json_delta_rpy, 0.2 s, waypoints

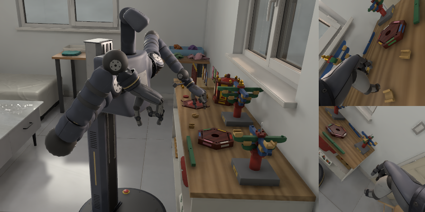R 340 -401 332, 1 -1 -100, 82 57 0, 29, tips 15 16 125, 15 77 126, 7 43 74, -10 40 66, -22 39 59. L 304 443 94, 25 11 -96, -89 42 -18, 35, tips 15 -12 125, 16 -81 125, 6 -44 74, -10 -40 66, -22 -39 60. Base. Camera 673 -1157 694, -35 87 -35, 92 38 3

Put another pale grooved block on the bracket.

{"right": {"position": {"x": 0.9, "y": -0.5, "z": -0.2}, "rotation": {"roll": 0.0, "pitch": 0.1, "yaw": 0.0}, "thumb": {"thumb_x": -0.1, "thumb_y": 0.1, "thumb_z": 0.0}, "middle": {"middle_x": 0.0, "middle_y": 0.0, "middle_z": 0.1}, "ring": {"ring_x": 0.0, "ring_y": 0.0, "ring_z": 0.2}, "little": {"little_x": 0.4, "little_y": 0.5, "little_z": -0.7}}, "left": {"position": {"x": -6.2, "y": 8.2, "z": -7.0}, "rotation": {"roll": 1.1, "pitch": -1.2, "yaw": -1.5}, "thumb": {"thumb_x": 0.1, "thumb_y": -0.1, "thumb_z": 0.0}, "index": {"index_x": 0.0, "index_y": -0.2, "index_z": 0.0}, "middle": {"middle_x": -0.2, "middle_y": 0.4, "middle_z": -0.4}, "ring": {"ring_x": 0.0, "ring_y": 0.0, "ring_z": 0.1}, "little": {"little_x": 0.7, "little_y": -0.6, "little_z": 0.2}}}
